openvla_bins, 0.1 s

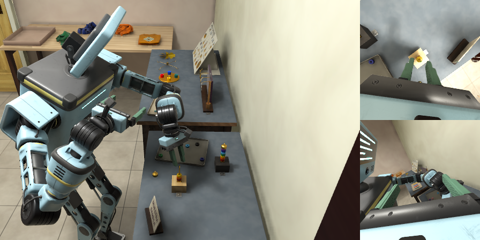R -177 -50 1052, 41 -45 79, 90 36 -26, 110. L -5 169 1288, 21 92 31, -75 36 -55, 31. Base. Camera 1014, 1 -83 -56

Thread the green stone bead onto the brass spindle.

128 128 128 128 128 128 255 122 124 142 129 117 121 71 128 128 128
